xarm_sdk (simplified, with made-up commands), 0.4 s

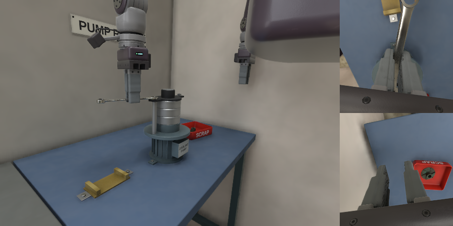R 253 -342 249, 0 0 -100, 1 100 0, 26. L 406 137 207, 0 0 -100, 93 -36 0, 12. Base. Camera 56 447 276, 58 -79 -23, -80 -60 3
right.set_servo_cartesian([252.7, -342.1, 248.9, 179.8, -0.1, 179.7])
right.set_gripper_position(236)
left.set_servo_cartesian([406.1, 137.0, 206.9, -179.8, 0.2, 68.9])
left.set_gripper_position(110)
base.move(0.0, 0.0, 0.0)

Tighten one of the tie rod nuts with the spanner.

right.set_servo_cartesian([252.5, -342.0, 249.0, 179.8, 0.0, 179.7])
left.set_servo_cartesian([409.0, 131.9, 205.5, -179.8, 0.2, 65.3])
left.set_gripper_position(4)
base.move(-0.2, -0.2, 0.0)
